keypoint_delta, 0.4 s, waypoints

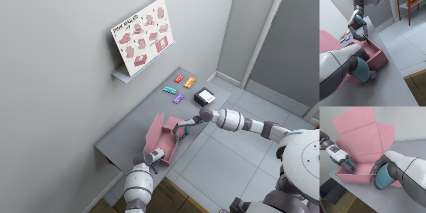R 68 1303 662, -33 67 -67, -90 -2 43, 6, tips 21 48 150, 29 74 152, 6 75 152. L -76 1340 511, 0 100 -2, -57 -1 -82, 3, tips 23 -48 151, 30 -73 153, 6 -69 153. Base. Camera 2212, -4 81 59, 100 5 0

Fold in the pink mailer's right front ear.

R542500457476500510488500509t502515495i500488497m501494499 L516502482500499504495499496t501478492i500515495m500503499 B500500500
